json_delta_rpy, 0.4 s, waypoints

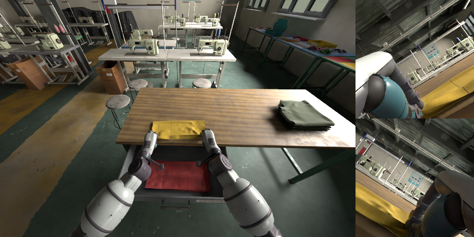R 664 -166 832, 71 5 -70, 70 4 72, 0, tips 19 48 153, 30 58 154, 4 60 154. L 647 146 835, 72 -4 -69, -69 2 -72, 0, tips 20 -48 153, 30 -60 154, 4 -58 153. Base. Head 0 45. Camera 183 0 1472, 71 0 -71, 0 -100 0

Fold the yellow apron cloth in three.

{"right": {"position": {"x": -45.9, "y": 3.0, "z": 0.1}, "rotation": {"roll": 0.0, "pitch": -0.3, "yaw": -1.3}, "thumb": {"thumb_x": 6.8, "thumb_y": 38.1, "thumb_z": -17.9}, "index": {"index_x": -2.0, "index_y": -22.7, "index_z": -11.6}, "middle": {"middle_x": 2.9, "middle_y": -10.1, "middle_z": -5.6}}, "left": {"position": {"x": -38.5, "y": 3.7, "z": -0.8}, "rotation": {"roll": 0.0, "pitch": 0.0, "yaw": -0.9}, "thumb": {"thumb_x": 6.4, "thumb_y": -37.6, "thumb_z": -18.1}, "index": {"index_x": -1.4, "index_y": 23.8, "index_z": -12.0}, "middle": {"middle_x": 2.6, "middle_y": 9.4, "middle_z": -5.5}}, "base": {"forward": 0.1, "left": 0.1, "turn_left": 0.0}}
